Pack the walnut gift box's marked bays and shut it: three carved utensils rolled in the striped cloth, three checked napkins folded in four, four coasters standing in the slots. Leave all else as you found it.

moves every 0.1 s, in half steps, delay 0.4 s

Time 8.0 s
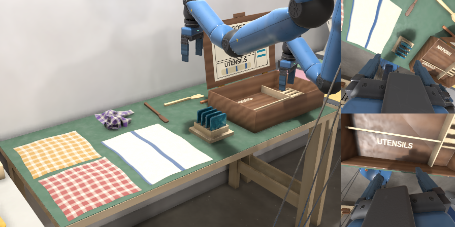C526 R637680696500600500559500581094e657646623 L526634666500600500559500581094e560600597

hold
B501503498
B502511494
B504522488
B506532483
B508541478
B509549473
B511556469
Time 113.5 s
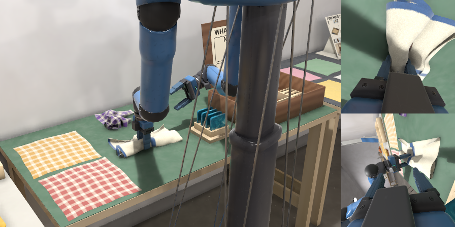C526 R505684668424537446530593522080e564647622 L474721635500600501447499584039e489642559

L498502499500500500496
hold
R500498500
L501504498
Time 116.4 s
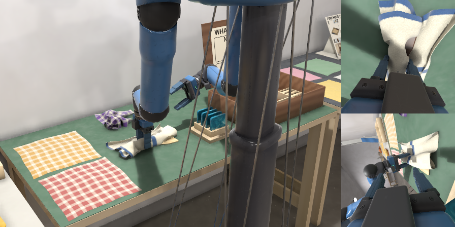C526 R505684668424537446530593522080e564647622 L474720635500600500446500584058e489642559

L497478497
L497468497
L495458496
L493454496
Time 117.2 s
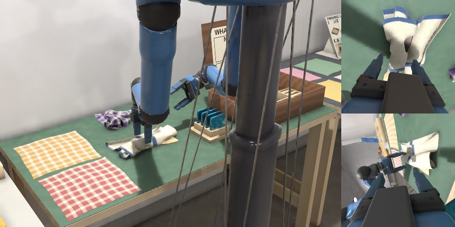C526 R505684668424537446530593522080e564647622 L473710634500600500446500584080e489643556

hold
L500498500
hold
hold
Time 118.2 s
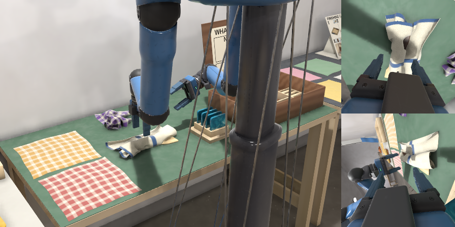C526 R505684668425538446531593522080e564647622 L472703634500600500446500584080e489643556

R487516500530480492500 L475506505502496501496
R489516503532480491494 L475506505500496500496
R489514503532482491500 L475508505500494500496
R489514503530482492495 L475508505500494500496
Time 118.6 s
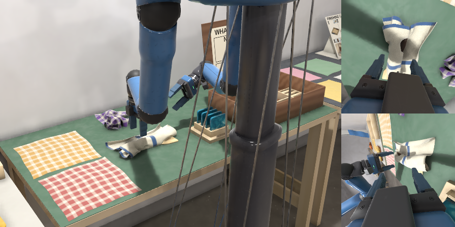C526 R504686668432550446532586540074e563647623 L469704634500600500445500583073e488643557

R489516503531480493500 L475506505500496500496
R489516503532480491496 L475506505500496500496
R489516503532482491500 L475506505501496503496
R490514505532482491496 L475506507501496503496
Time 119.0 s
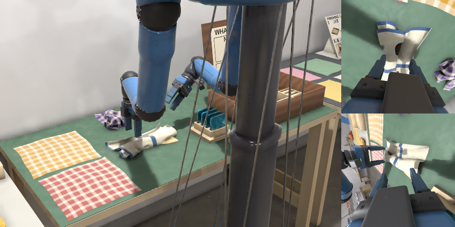C526 R501690668444566451529572563064e562647622 L463706636500600500442500581065e486642559

R490514505532480491500 L475508505500496500496
R488514505530480492497 L475506505500496500496
R487514502525476493500 L477506506500496500496
R487514502523472493500 L482506505500496500496
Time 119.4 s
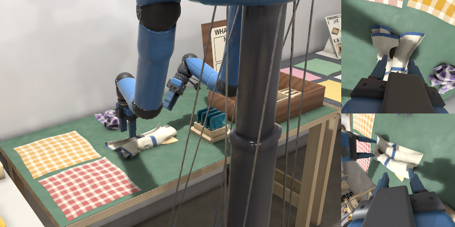C526 R498693669455580461522552582055e560647621 L458707637500600500439500579057e483641561

R487516502519470491500 L487504502500498500496
R485518500515468492496 L491500501500498500496
R485518500515468492500 L497500501500498500496
R485518500515468492500 L500500500500500500496
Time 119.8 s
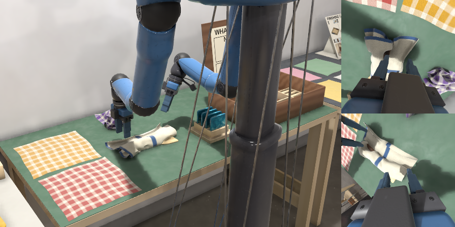C526 R496697670466590473510532594048e559647619 L452709638500600500436500577049e481639564

R485516500515466492500 L500500500500500500496
R485516500516466490496 L500500500500500500496
R485516500518468491500
R485516502517468493500
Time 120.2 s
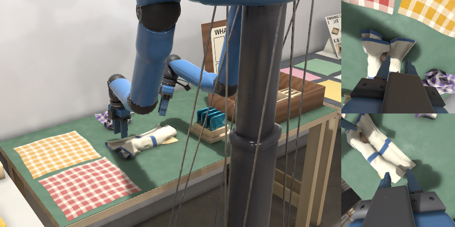C526 R493701670478595479488519598044e556647621 L450710639500600500435500576041e480638565

R485518502515466492500
R485516502515466492496
R487514502513472493500
R489512501511476493500
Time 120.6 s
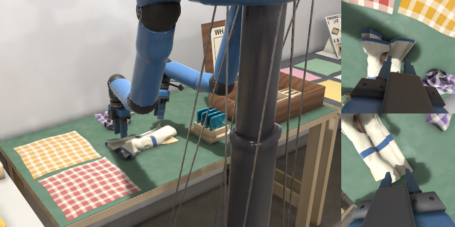C526 R489704670489599487464509593040e552646622 L450710639500600500435500576036e480638566

R492508500509482497500
R494504500507490498500
R498502499503496499500
R500500500500498500500
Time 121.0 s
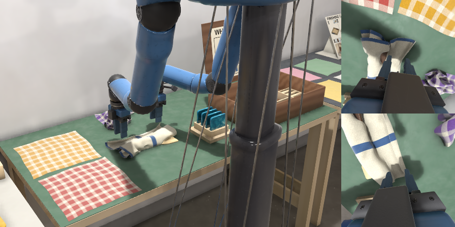C526 R486708671498600496443502582036e549645622 L450710639500600500435500576036e480638566

hold
hold
R500502500 L500502500
R500506500 L500506500
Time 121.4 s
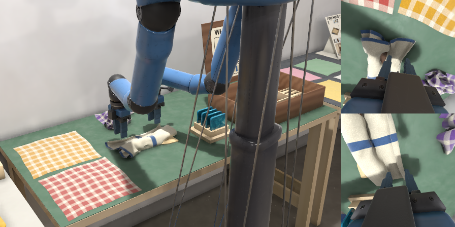C526 R485710671500600500436500576036e548645622 L450710639500600500435500576036e480638566

R500512500 L499512502
R500518500 L499518504
R500522500 L499522504
R500526500 L499526504
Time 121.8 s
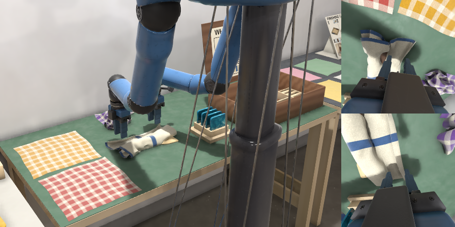C526 R485710671500600500435500576036e548645622 L450710639500600500435500576036e480638566

R500528500 L498526506
R500526500 L498526506
R500524500 L499524502
R500520500 L500520500
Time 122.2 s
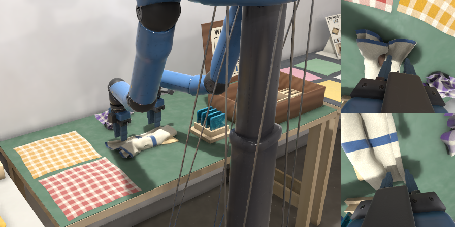C526 R485715671500600500435500576036e547645623 L450715639500600500435500576036e479637567

R500514500 L500514500
R501508498 L500508500
L500504500
R500500500
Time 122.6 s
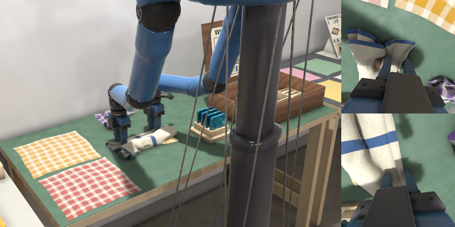C526 R484720671500600500435500576036e546644623 L450720640500600500435500576036e478635570

hold
hold
R501500498500500500495 L503502499500500500495
R503500497 L503502497
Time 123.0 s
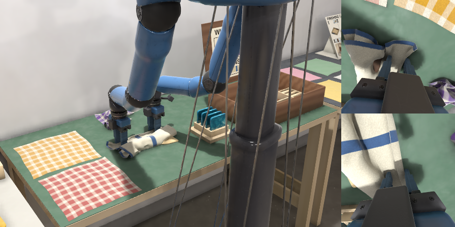C526 R485722671500600500435500576036e546644624 L450722640500600500435500576036e477635571

R503500497500500500494 L504502495500500500494
R503500497 L504502495
R503500497500500500494 L504502495500500500494
R503500497 L504502493
R504502495500500500494 L504502493498500499494
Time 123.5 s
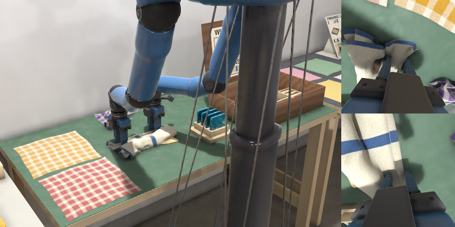C526 R485722671500600500435500576034e546644623 L450722640499600500435500576035e478635571

L504502495
R504500495500500500494 L504502495500500500494
R504502495 L504502493
R504500495500500500496 L505502491499500497496
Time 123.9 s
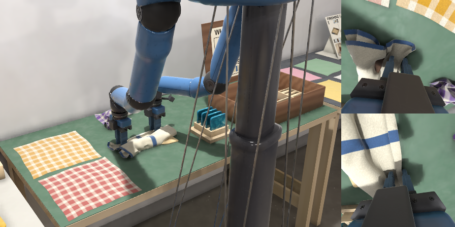C526 R485722670500600500435500576024e547645623 L450722639499600501435499576024e479636569

R504500495 L504502493
R501502496500500500497 L503502497500500500497
hold
hold
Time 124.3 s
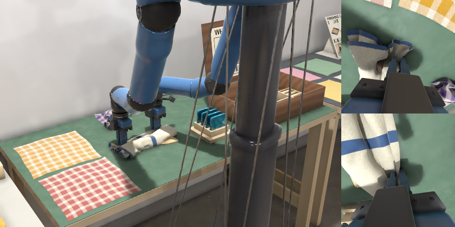C526 R486722669500600501435499576012e548645622 L451722639499600500435499576012e479637568

hold
R500500500498500499497
hold
R500502500500500500500
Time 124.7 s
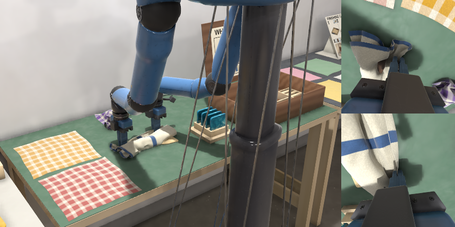C526 R486722668500600501435499576002e549645621 L452722638499600500435499576007e480637567

R500500500500500500504
hold
R500496500502502501500 L501498498500502500500
R503490499502504501500 L501492496
R503480497502506501500 L501482496502506501500
R502472494503510503500 L504474495503510503497
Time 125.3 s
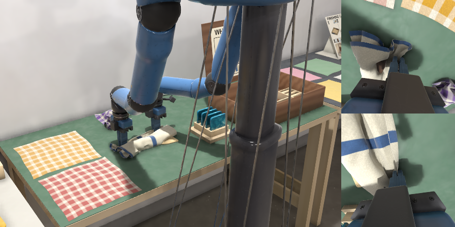C526 R486722668500600500435500576002e548645621 L452722638499600500435499576007e480637567

R505466491503510503500 L507468492503510503504
R509462486503508503500 L508464488503508503500
R509462484505504504500 L509464486505504504504
R514464483505502504500 L512466483505502504504
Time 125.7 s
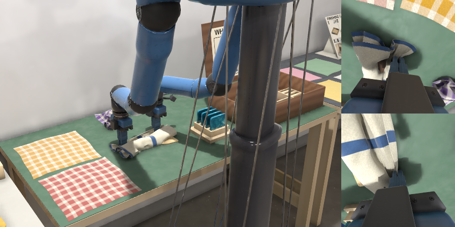C526 R487720668500600501438499578002e550646620 L452720637499600501437499578006e480638565

R514464481505500504500 L514466483505500504500
R514466481505500504500 L514468483505500504500
R515468478505500504500 L515470479505500504500
R516472476505500504500 L515472478505500504500
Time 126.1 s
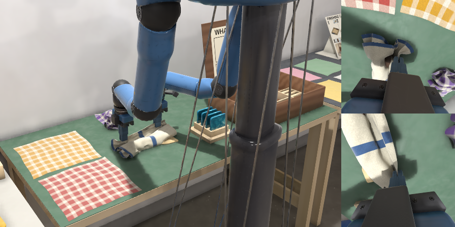C526 R488712665497600505442495581002e555647616 L453712635497600504442494581002e483642559

R518474474505500504500 L518474476505500504500
R521476473505500504500 L518478474505500504500
R520480475505500504500 L518482474503500503500
R517484480505500504500 L515484479503500503500
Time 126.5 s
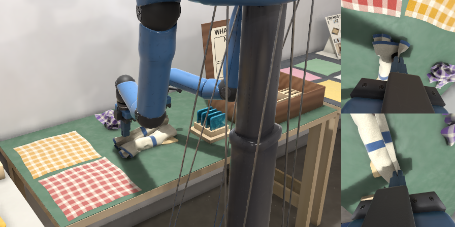C526 R491704661494599509443490581002e561648611 L456705631494599509443489581002e487645551

R511490485 L510488486503500503500
R505494491502500501500 L507494492
R501496496 L503498497
hold
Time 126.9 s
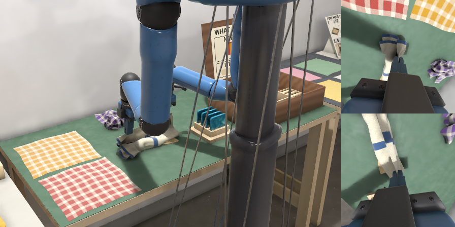C526 R496699655491599513443485581002e569648606 L460700625491599513443485581002e490647542

hold
hold
hold
hold
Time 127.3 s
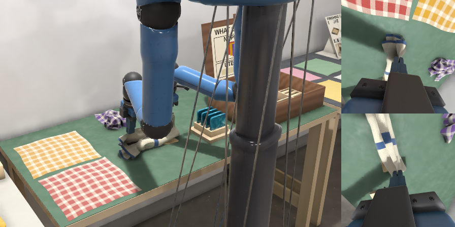C526 R497697653490598515443482580002e572648605 L462698623489598514443483580002e492647539

hold
hold
hold
hold
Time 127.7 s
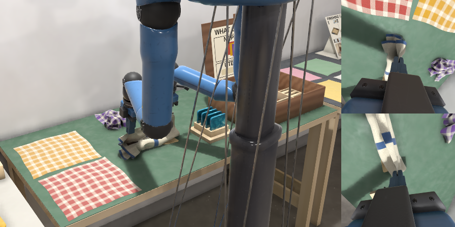C526 R497697653490598515443483580002e572648605 L462698623490598514443483580002e491647539

R503500497 L503498497502500501500
R507498490501500503500 L507498492
R514496481503500503500 L512496483502500501500
R518494474503500503500 L516494476503500503500
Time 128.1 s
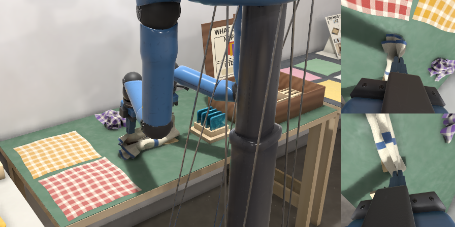C526 R497697653490598515443483580002e572648605 L462698623490598514443483580002e491647539

R523492467503500503500 L522492469505500504500
R526492464505500504500 L525492466505500504500
R526494464505500504500 L525494466505500504500
R526498464503500503500 L525498468503500503500
